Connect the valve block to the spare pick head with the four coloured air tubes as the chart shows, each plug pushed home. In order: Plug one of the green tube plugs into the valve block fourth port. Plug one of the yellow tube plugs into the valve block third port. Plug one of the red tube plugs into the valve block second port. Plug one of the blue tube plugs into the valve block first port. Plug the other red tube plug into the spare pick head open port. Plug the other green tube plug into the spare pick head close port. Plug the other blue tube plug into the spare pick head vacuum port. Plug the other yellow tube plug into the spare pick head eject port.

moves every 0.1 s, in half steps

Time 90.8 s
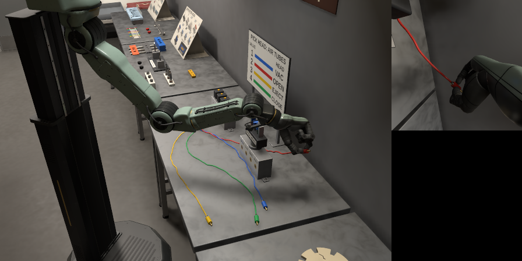C532 R591696523545570444580497560002t523540628i524570632m508553577r486551568e464676557

R477468550502488501500
R468468571503484503500t500505498
R462470586501484504500t500506498i501494497m500501499r500501500
R458472593501484504500i501493496
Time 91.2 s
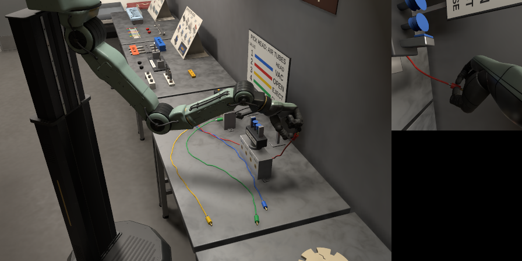C532 R583689540550571450572498569002t523540628i524570632m508554577r486551568e460680561

R457476597503482503500t500507497i501492496r500501499
R456480596503482503500t501508496m500500499
R454482596503484503500t501510496i502491495
R453486597503484503500
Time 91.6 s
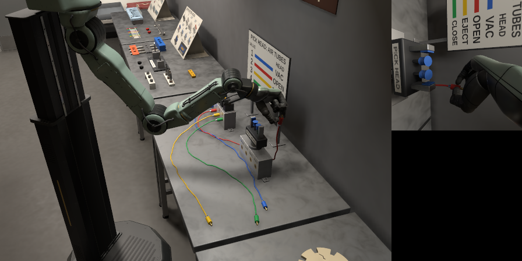C532 R574684561555573458563498578002t522540629i524569631m508554576r486552567e454685568

R453490597502484501500
R451492597502484501500
R448496596503484503500
R443502591505482503500
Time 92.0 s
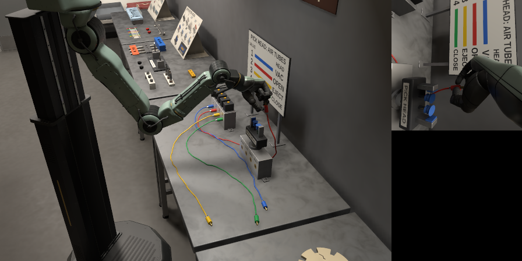C532 R562683583559573466553497585002t522540629i525569631m508554576r486552567e448689575

R440510588504482501500
R434518583504482501500
R429526578504480501500
R422534568504480501500
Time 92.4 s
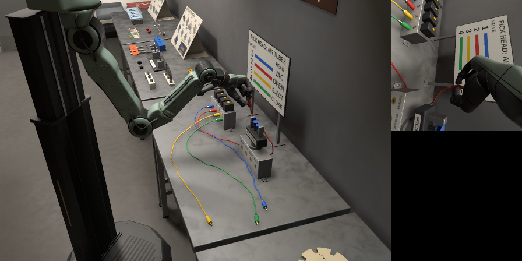C532 R547687601563574477540494592002t522540629i525569631m508554576r486552567e436695579

R416540555506480500500
R412544542506480500500
R409548532506480498500
R407554518508478498500
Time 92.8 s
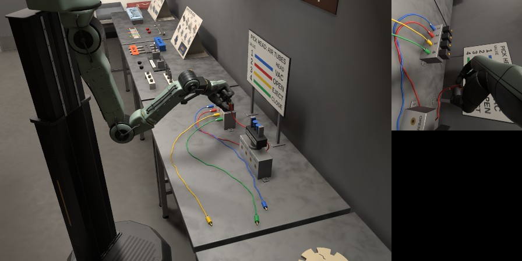C532 R528697610567574490525490596002t522540629i525569631m508554576r486552567e416700578

R409558503508478500500
R413562485508478500500
R418568469506476498500
R439564453506476498500
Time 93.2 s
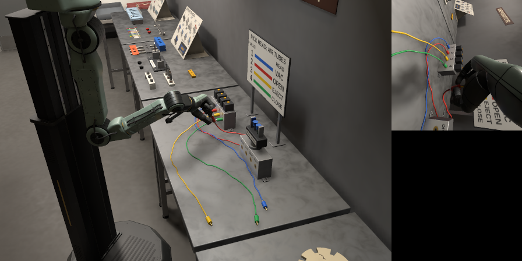C532 R509711607568573506508485599002t522540629i525569631m508554576r486552567e393702577

R466558439508476500500
R491554430508476500500
R524548424506476500500
R553542423506476500500
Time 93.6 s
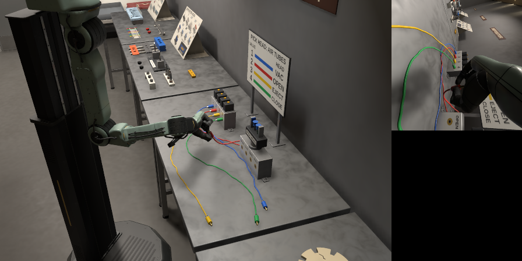C532 R510722592567571524489478597002t522540629i525569631m508554576r486552567e396702577

R569536435506478498500
R574532452504480499500
R574528467502484501500
R571528480502490501500
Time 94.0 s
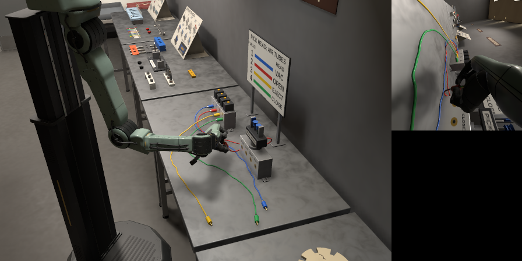C532 R526729583563568537474474593002t522540629i525569631m508554576r486552567e420699567

R560528491500494500500
R542522501
R524512504t502509495
Rt502508496i501492496
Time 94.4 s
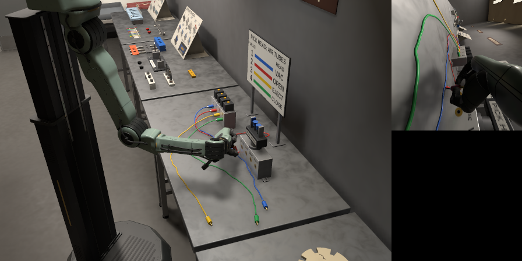C532 R534733583562569538473474593002t523540629i525569631m508554576r486552567e430696564

Rt502505497i501495497
Rt501504498i500496498
hold
Rm500500501r500499501
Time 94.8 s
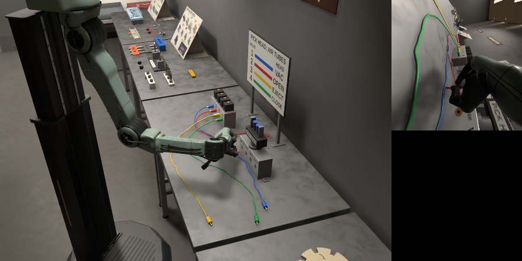C532 R534733583562569537473474593003t524540629i524569631m508554576r486552567e430696564

hold
hold
R496500495498502499500
R491500490496508499500
R481498485491514498500
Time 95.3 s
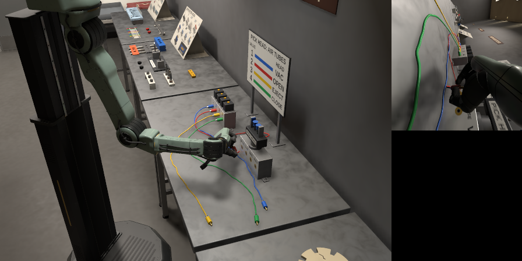C532 R533733582564569534475476594003t524540629i524569631m508554577r486551568e428697565

R471496479487518498500
R468496474482522497500
R467498472482524497500t499503499i501496499
R469498471484526496500t499503499i501496499
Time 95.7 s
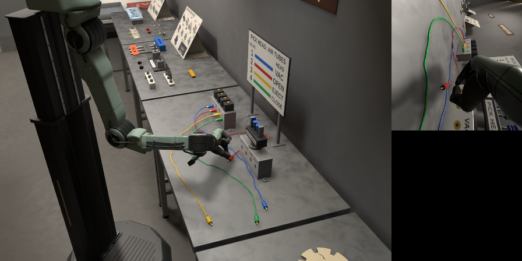C532 R526732576569571515490488599000t524544627i525565629m508554577r486551568e415700569

R476498476487522498500t499501502i500499502m500498513r500497512
Rt499503502i500499502
Rt499503501
Rt499501500i499503500
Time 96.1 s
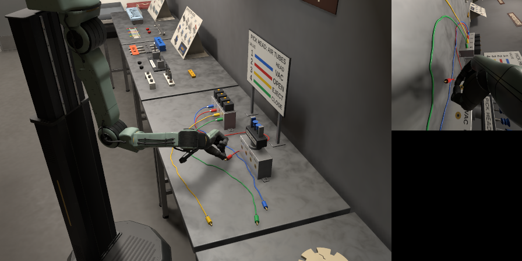C532 R523732572571570504500494600000t522547629i525563631m508552589r486548580e408701572

R500500500501502502500t500496500i499507500
R498496501502508501500t500493500i498509499
R499494502505514503500t501490500i499510500
R499492504507520504500t500489500i499510500
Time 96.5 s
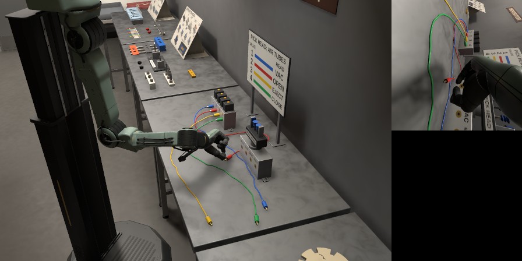C532 R523731572570571502506492599003t522540629i524573631m508552590r486548580e407702573

R500488506510528506500t500492501i499508500
R502486506512532505500t500496500
R500484506512534505500
R500484506512534507500
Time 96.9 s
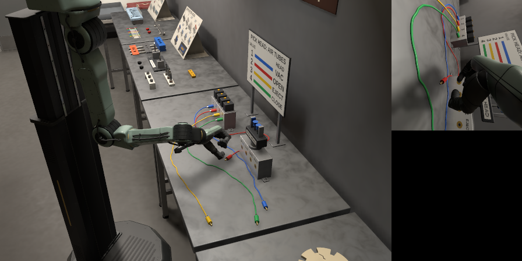C532 R523729573566575492530484594014t522533629i523581631m508552590r486548580e400702576

R500486506512534507500
R502486508512534505500
R502486508512534505500
R502486506512534505500
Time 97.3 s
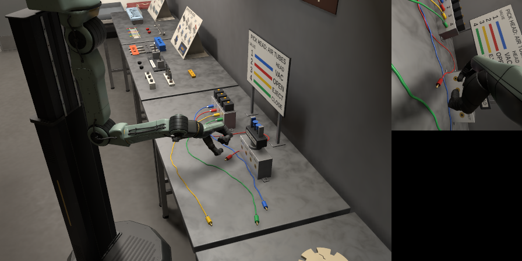C532 R523726574558580483555478581015t522533629i523581631m508552590r486548580e395702577

R500488506512534505500
R500488508512534507500
R502488508512534507500
R504492505512534505500
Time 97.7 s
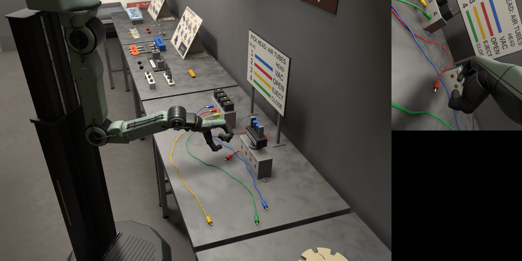C532 R523723575548585476575475561015t522533629i523581631m508552590r486548580e393702577

R502496506514534504500
R502498508514534504500
R502500508512534505500
R502502506512534505500
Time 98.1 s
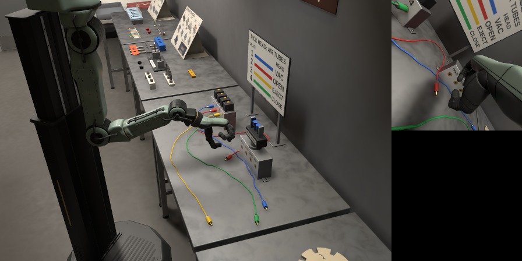C532 R523723576538589474589473537015t522533629i523581631m508552590r486548580e393702576

R502504506512534505500
R504506505512534505500
R504510505512534505500
R502512506512534505500
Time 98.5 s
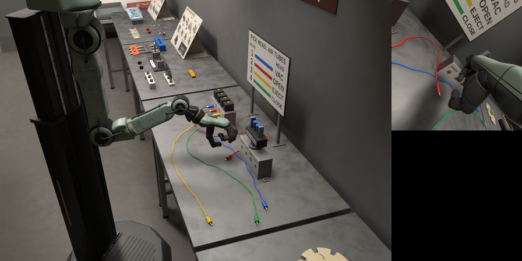C532 R523725577527593474596475509015t522533629i523581631m508552590r486548580e397702576

R504510505514534504500
R504510505514534506500
R504510507512534507500
R506510507510534506500
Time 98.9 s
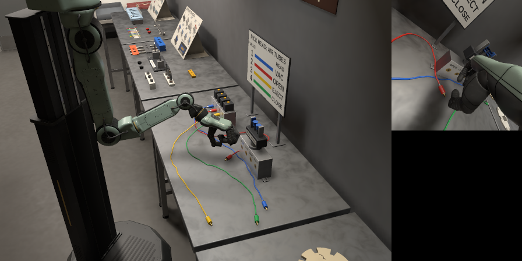C532 R524727579516596478596479481015t522533629i523581631m508552590r486548580e403702577

R507512504512534505500
R510512506512534505500
R512512505512534505500
R512514505512534507500
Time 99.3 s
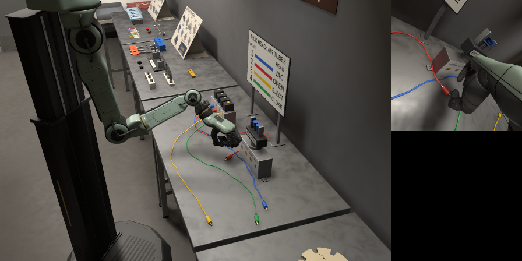C532 R525730580508598484588485454015t522533629i523581631m508552590r486548580e412701580

R514514506512534507500
R514512506510534507500
R514512504510532506500
R513514502509528504500
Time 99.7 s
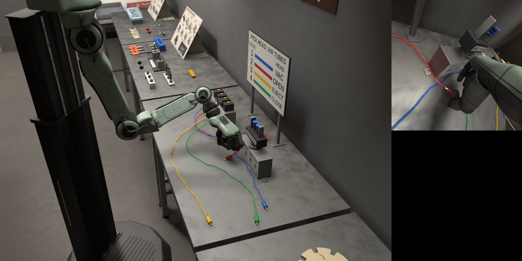C532 R528733582500600492573494432015t522533629i523581631m508552590r486548580e422699583

R508518500507518504500
R501522498503508503500
R498518499500504500500
hold
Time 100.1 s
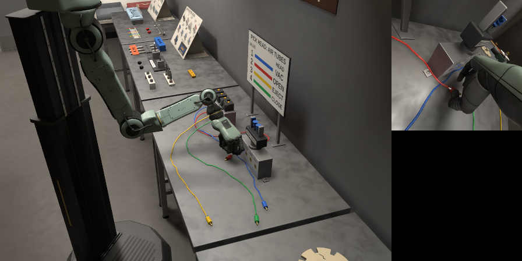C532 R529738582498600495566498425015t522533629i523581631m508552590r486548580e425698583

hold
hold
R499508498
R496516495500498500500
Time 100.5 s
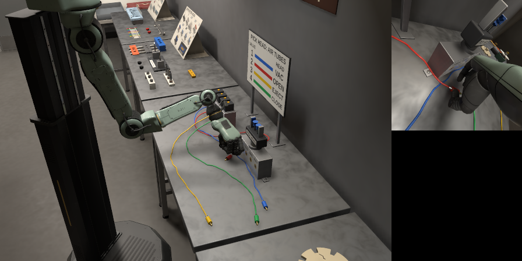C532 R529738582498600495566498425015t522533629i523581631m508552590r486548580e425698583

R494526493
R494532493500498500500
R495530495
R497522497
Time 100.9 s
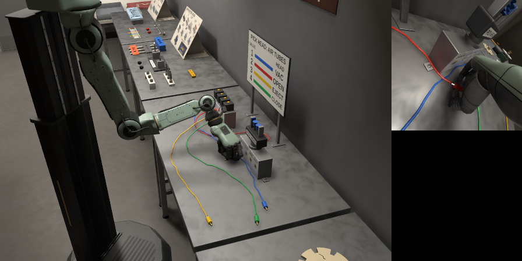C532 R527745580497600495567498426015t522533629i523581631m508552590r486548580e422699582

hold
hold
Rt500502500i500499500
Rt500505500i501496500
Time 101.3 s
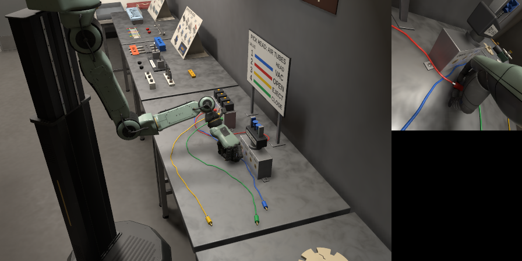C532 R527745580498600495567497426013t522533628i523580630m508552590r486548580e422699582

hold
R498504501i500496501
Ri500496501
Ri500496501
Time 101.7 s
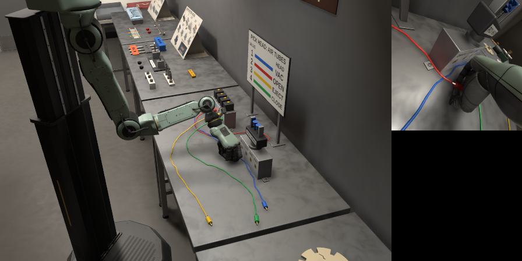C532 R527745580498600495567497426006t522538628i524574630m508552590r486548580e422699582

Rt500502500i501496500
Rt500503500i501496500
Ri500496501
Rt500499500i499500500
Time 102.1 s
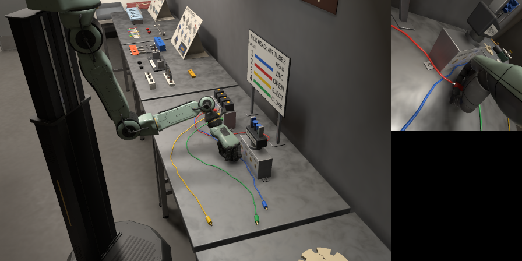C532 R527745580498600495567497426003t522539629i524571630m508552590r486548580e422699582

Rt500502498i500497498m500500498r500501497
Rt501506497i501495497m500499496r500500496
R500502500t501507497i501494497
R500490500t501508498i501493498m500500496r500500497
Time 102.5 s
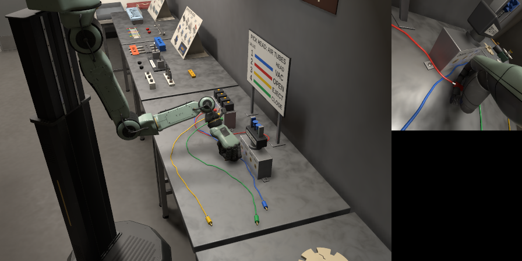C532 R527746580498600495567498426001t522540627i524570629m508551586r486548576e422699582

R500478500m500500496r500500497
R500470500t501508497m500500496r500500497
R500472500t501509497i502492497m500500496r500501497
R500482500m500500496r500501497
